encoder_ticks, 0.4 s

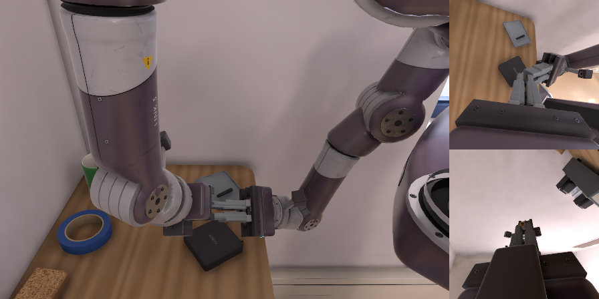R joints -39 85 64 15 -26 -97 143, 391 198 155, 38 86 34, -56 51 -65, 9. L joints 32 53 12 112 74 44 25, 395 226 173, 23 -64 -73, -80 -55 24, 8. Torso joints 850. Camera 101 486 553, 57 -61 -54, -72 -69 3
1610,3019,2781,2221,1755,948,3679,9,2416,2648,2184,3324,2891,2546,2328,8,850

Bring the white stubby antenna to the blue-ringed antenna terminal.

1608,3014,2782,2222,1756,949,3679,28,2415,2648,2184,3324,2889,2547,2329,0,850
